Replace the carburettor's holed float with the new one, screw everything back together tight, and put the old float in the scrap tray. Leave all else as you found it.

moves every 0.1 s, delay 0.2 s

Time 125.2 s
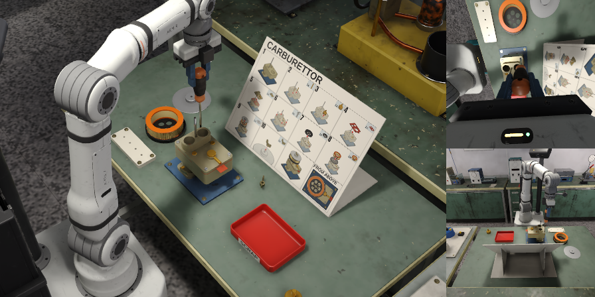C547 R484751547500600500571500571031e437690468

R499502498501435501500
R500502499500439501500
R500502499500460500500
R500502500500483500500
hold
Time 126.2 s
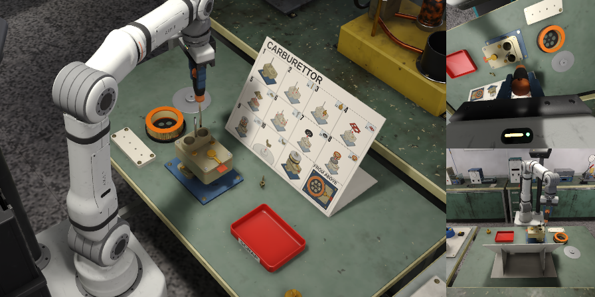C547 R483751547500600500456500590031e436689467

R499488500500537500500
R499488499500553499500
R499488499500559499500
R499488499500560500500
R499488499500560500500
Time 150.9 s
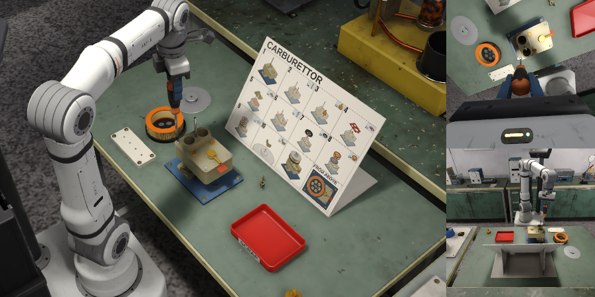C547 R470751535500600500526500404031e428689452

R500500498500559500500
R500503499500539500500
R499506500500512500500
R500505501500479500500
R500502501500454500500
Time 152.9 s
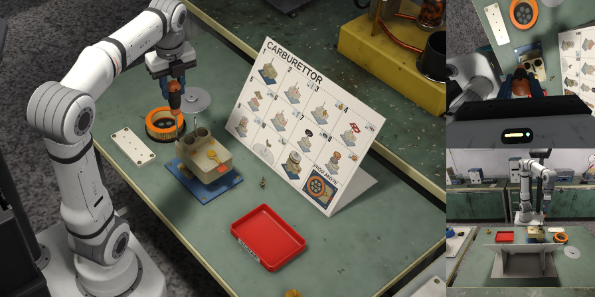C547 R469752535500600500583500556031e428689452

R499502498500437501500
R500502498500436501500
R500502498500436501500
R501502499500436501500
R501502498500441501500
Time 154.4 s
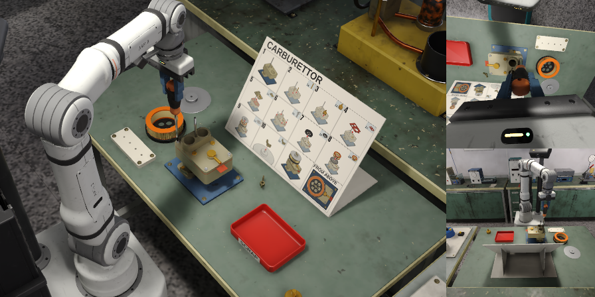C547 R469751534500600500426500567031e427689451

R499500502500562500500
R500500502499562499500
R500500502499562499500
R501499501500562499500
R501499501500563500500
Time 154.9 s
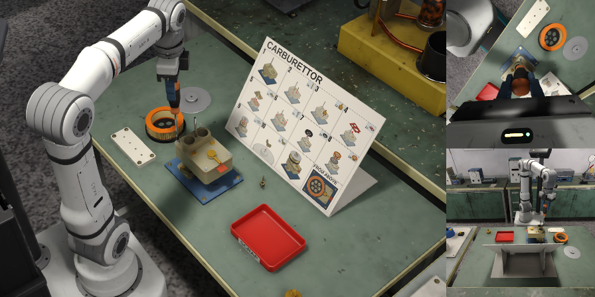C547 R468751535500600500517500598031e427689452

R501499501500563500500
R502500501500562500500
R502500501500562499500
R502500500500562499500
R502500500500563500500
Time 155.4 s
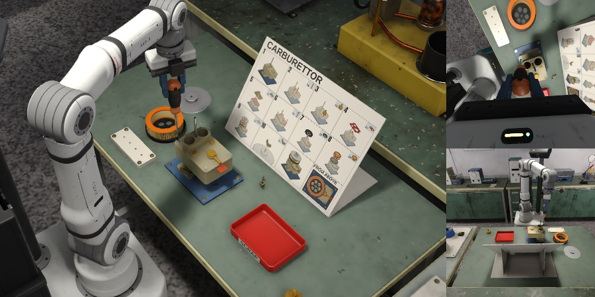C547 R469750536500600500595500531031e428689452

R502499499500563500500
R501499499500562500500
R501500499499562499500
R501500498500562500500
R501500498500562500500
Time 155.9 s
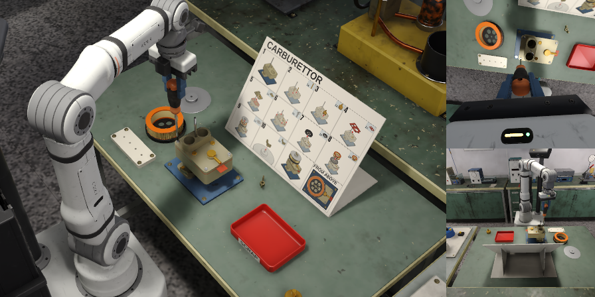C547 R470750535500600500572500431031e428689453

R500499498500562500500
R500499498499563499500
R500499498500563499500
R499500498500559499500
R499503499500538500500
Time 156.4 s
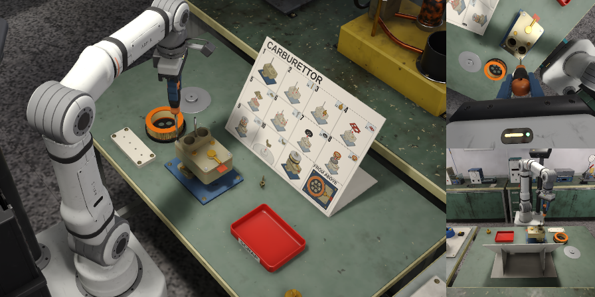C547 R470750535500600500473500404031e428689452

R500506500500512500500
R500505501500479500500
R500502501500454500500
R500502502500440501500
R501502502500437501500
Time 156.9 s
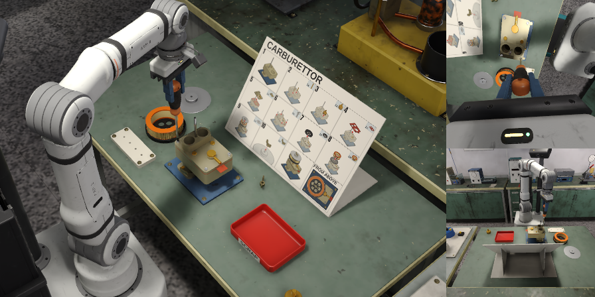C547 R470752534501600500450501413031e427689452

R500502502500437501500
R499502502500437501500
R499502502500436500500
R499502501500436501500
R498502501500437501500
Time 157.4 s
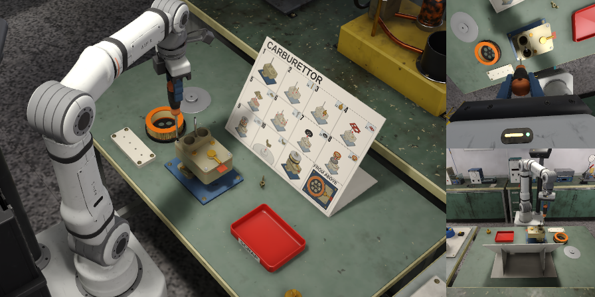C547 R470752535500600500551500414031e428689452

R498502501500437500500
R498502501500436500500
R498502500500436501500
R499502500500437501500
R498502499500437500500
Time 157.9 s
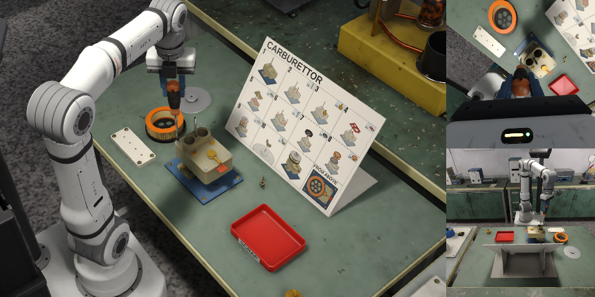C547 R469751536500600500600500505031e428689452

R498502499500436500500
R499502499500436501500
R499502499500437501500
R499502498500437501500
R499502498500437501500
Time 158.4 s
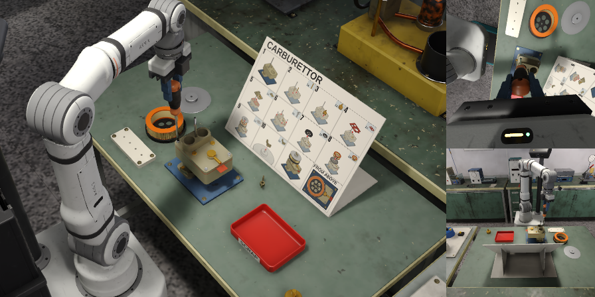C547 R468751535500600500543500591031e428689452

R500502498500436501500
R501502498500436501500
R501502498500440501500
R501502499500461501500
R500502500500483501500
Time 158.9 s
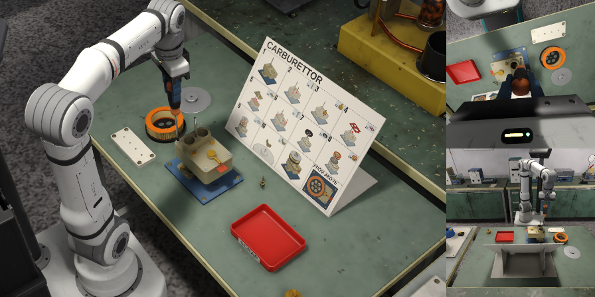C547 R468751534501600500440500580031e427689451

hold
hold
R500499501
R500496501500503500500
R499496501500523500500
R499497501500546500500
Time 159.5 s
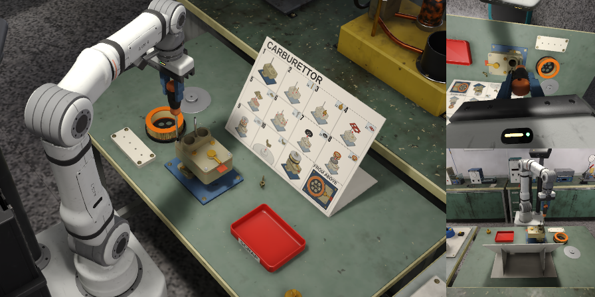C547 R469751534500600500423500564031e427689451

R499499501500560500500
R500500502499562500500
R499500502499562499500
R500500502500562499500
R501499501500562499500
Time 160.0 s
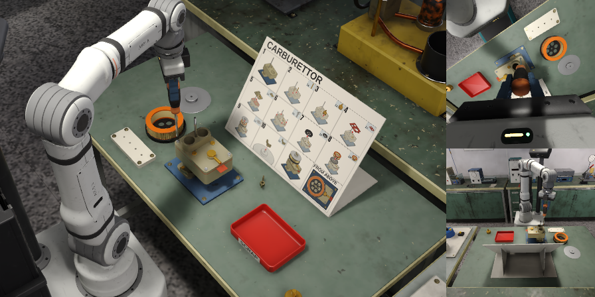C547 R468750535500600500486500599031e427689451

R501499501500563500500
R502500502500563500500
R502500501500562500500
R502499500500562499500
R501499500500562499500
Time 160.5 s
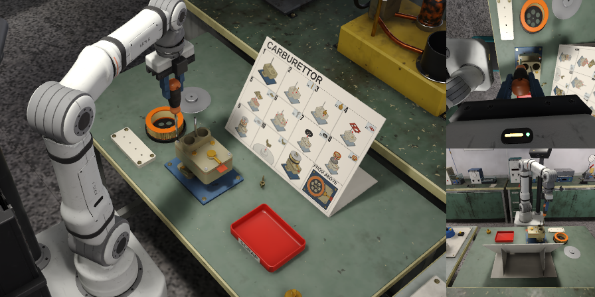C547 R469750536500600500581500559031e428689452

R501500500500562500500
R502500499500563500500
R502500499500563500500
R501499499499562500500
R501499499500562500500
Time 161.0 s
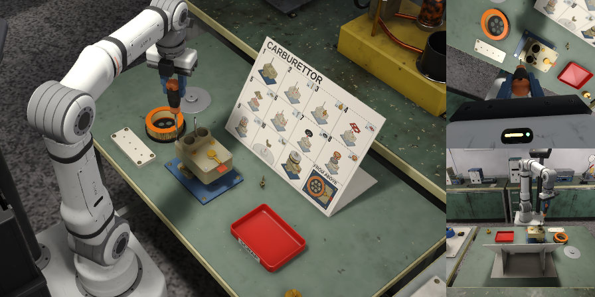C547 R469750535500600500590500457031e428689452

R501500498500562499500
R500500498500563499500
R500499498500563500500
R500499499500562500500
R499500498500558500500
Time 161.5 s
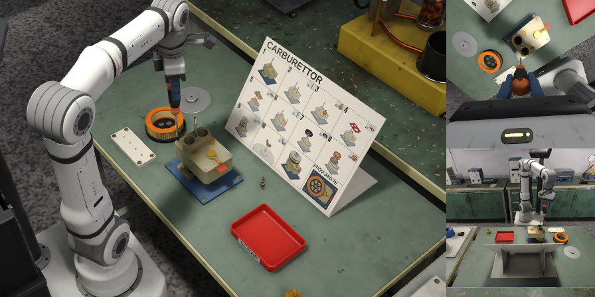C547 R470750535500600500505500400031e428689452

R499503499500538499500
R500506499500513500500
R500505501500479500500
R500503501500453501500
R500502502500439501500
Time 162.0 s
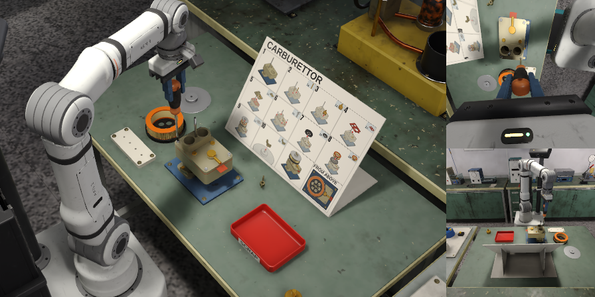C547 R470751534500600500435500424031e427689452

R500502502500436501500
R500502502500435501500
R499502502500435501500
R499502502500435501500
R498502502500435500500
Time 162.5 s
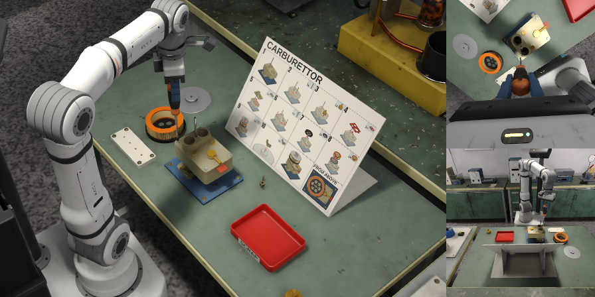C547 R470751535500600500523500403031e428689452

R498502501500435500500
R498502501500436501500
R499502500500436501500
R498502500500435501500
R498502500500435500500
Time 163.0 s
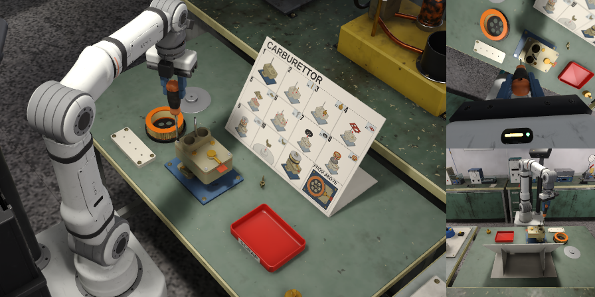C547 R469751536500600500597500477031e428689452

R498502499500435500500
R499502499500436501500
R499502499500436501500
R499502499500435501500
R499502498500435501500
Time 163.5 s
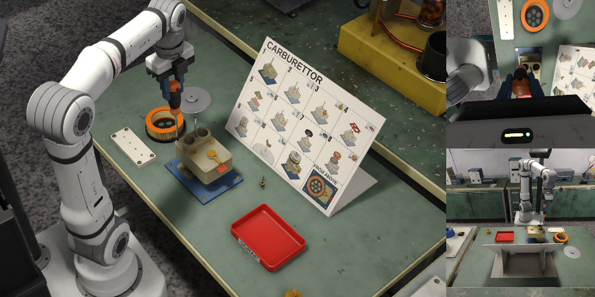C547 R468751535500600500565500576031e428689452

R500502498500435501500
R500502498500440501500
R500502499500460501500
R500502499500482501500
hold
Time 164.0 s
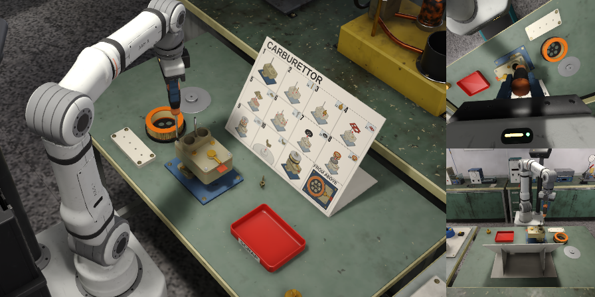C547 R468751535500600500463500593031e427689451

hold
R500498500500502500500
R500494500500507500500
R501490499500526500500
R501488498500546500500
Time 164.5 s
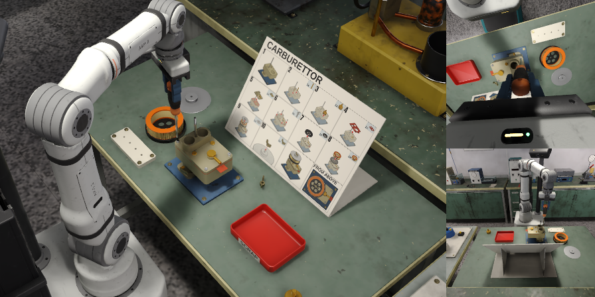C547 R468751534500600500450500587031e427689451

R502487497500558500500
R503488496500560499500
R505489494499560499500
R506491493499560500500
R507492492500560500500
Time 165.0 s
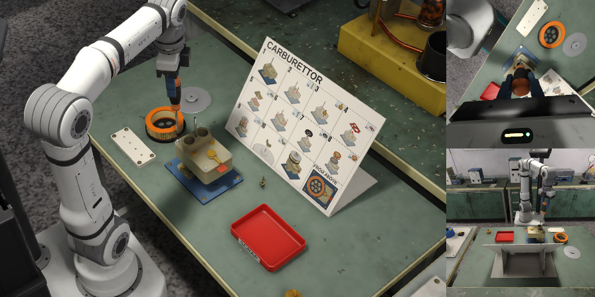C547 R469746533500600500522500598031e427689450

R507494491500560500500
R507494490500560499500
R508496490499561499500
R508497490499561499500
R508498490500560500500
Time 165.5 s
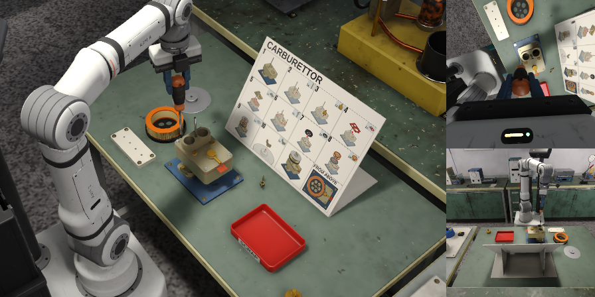C547 R473742529500600500595500531031e426689449

R508499490500560500500
R508499489500560500500
R508500490499560499500
R508500489499560499500
R508501490500561499500
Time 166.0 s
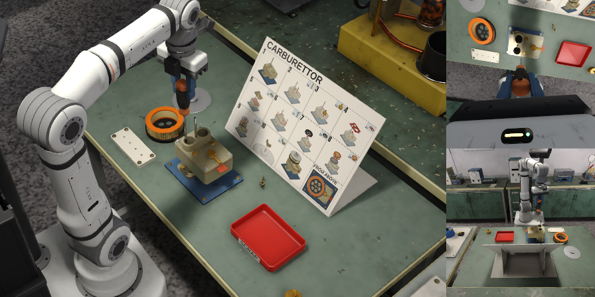C547 R477741524500600500574500433031e424689448

R509502490500561499500
R508502490500560499500
R508502490500560500500
R508502490500560500500
R508503490500560500500
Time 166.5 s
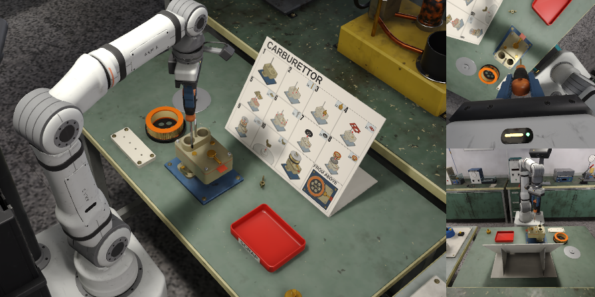C547 R481742519500600500479500402031e423689447

R508505490499560499500
R507505490499561499500
R507506491500561499500
R507506492500560499500
R506509492500557499500
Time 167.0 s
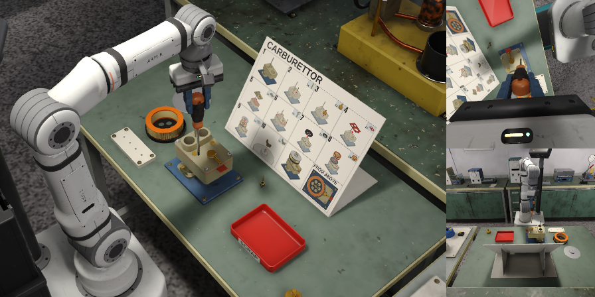C547 R485744514500600500405500469031e421689447

R505511493500550499500
R503508495500532500500
hold
hold
R500499500500500500500
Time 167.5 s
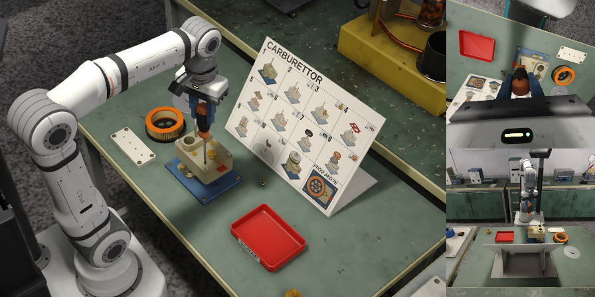C547 R488748510500600500415500553031e420689447

hold
R501502500
R501507500
R501511499
R500511499
R500508499500487500500
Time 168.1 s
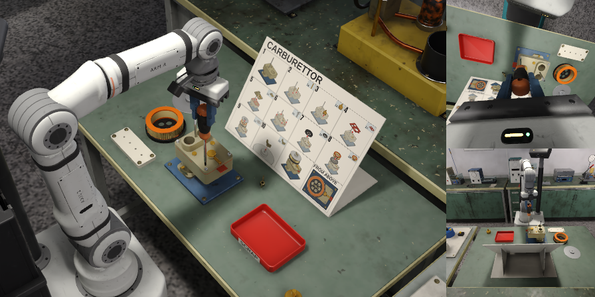C547 R488750510500600500417500555031e420689447

R501504500500463500500
R502503500500444501500
R503503501500436501500
R502503501500435501500
R502503501500434500500
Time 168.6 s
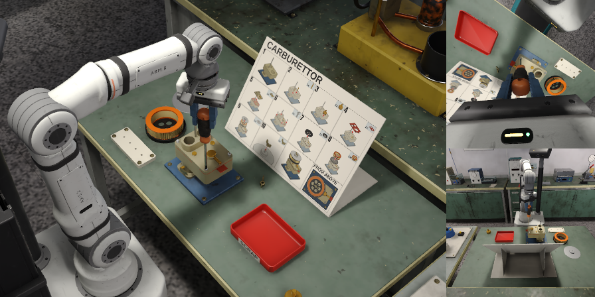C547 R489752510500600500401500516031e421689447

R502503501500434500500
R502503501500434501500
R501502502500435501500
R501502502500435500500
R500502502500435500500
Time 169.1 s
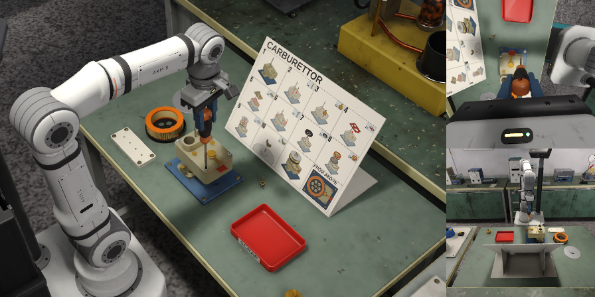C547 R490752511500600500443500418031e421689448

R500502502500435500500
R500502502500435501500
R499502502500435500500
R498502502500434500500
R498502501500434500500
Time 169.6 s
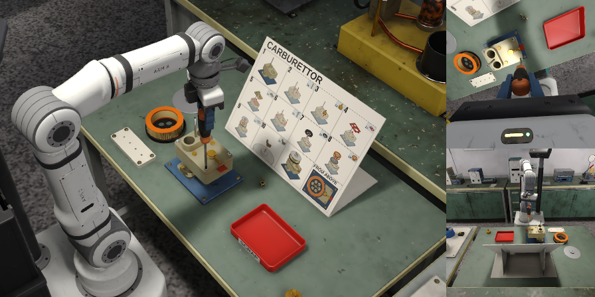C547 R490752512500600500549500413031e422689448

R498502500500435501500
R498502500500435501500
R498502500500435500500
R498502499500435500500
R499502499500435501500
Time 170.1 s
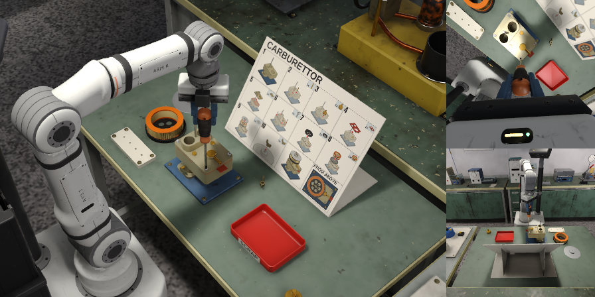C547 R489752512500600500600500506031e422689448

R499502498500434501500
R499502498500434501500
R500502498501435501500
R500502498500435501500
R501502498500435501500
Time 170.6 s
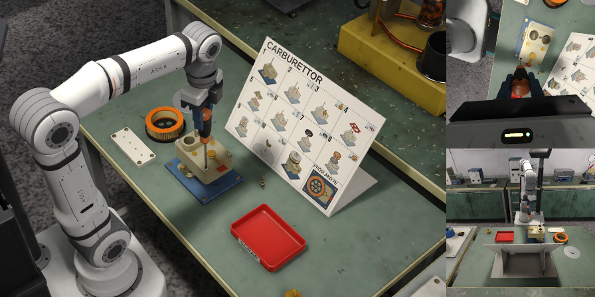C547 R488752511500600500538500593031e421689447

R500502499500448500500
R500502499500472500500
R500502500500491500500
hold
hold
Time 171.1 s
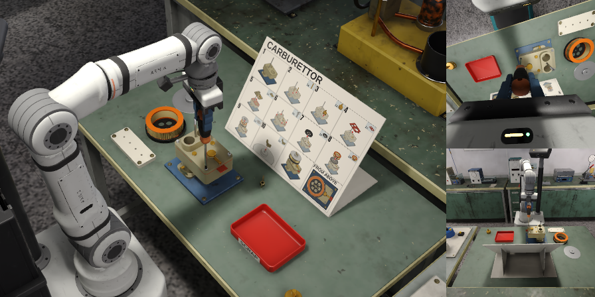C547 R488752511500600500450500587031e420689447

R500499500
R500496500500504500500
R500495501500524500500
R499497502500546500500
R499499502499559500500
R500500502499562500500
